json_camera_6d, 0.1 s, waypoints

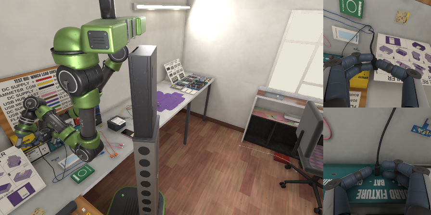R -762 274 1322, -10 83 54, -46 44 -77, 21, tips 0 -19 130, 12 18 131, -12 19 130. L -681 202 908, -14 85 51, -43 41 -80, 5, tips 0 6 127, 12 -17 129, -12 -15 131. Base. Camera 1757, 2 -86 -50
{"right": {"position": [-0.762, 0.274, 1.322], "rotation": [0.881, 0.329, -0.340, -0.462, 0.443, -0.768], "gripper": 0.021, "thumb": [0.000, -0.019, 0.130], "index": [0.012, 0.018, 0.131], "middle": [-0.012, 0.019, 0.130]}, "left": {"position": [-0.681, 0.202, 0.908], "rotation": [0.889, 0.337, -0.309, -0.435, 0.412, -0.801], "gripper": 0.005, "thumb": [0.000, 0.006, 0.127], "index": [0.012, -0.017, 0.129], "middle": [-0.012, -0.015, 0.131]}, "base": [0.000, 0.000, 0.000]}

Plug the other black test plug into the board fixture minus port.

{"right": {"position": [-0.732, 0.259, 1.290], "rotation": [0.881, 0.324, -0.345, -0.463, 0.441, -0.769], "gripper": 0.021, "thumb": [0.000, -0.019, 0.130], "index": [0.012, 0.017, 0.131], "middle": [-0.012, 0.019, 0.131]}, "left": {"position": [-0.680, 0.188, 0.917], "rotation": [0.868, 0.372, -0.328, -0.470, 0.405, -0.784], "gripper": 0.000, "thumb": [0.000, 0.001, 0.124], "index": [0.012, -0.015, 0.129], "middle": [-0.012, -0.009, 0.128]}, "base": [0.001, 0.000, 0.000]}
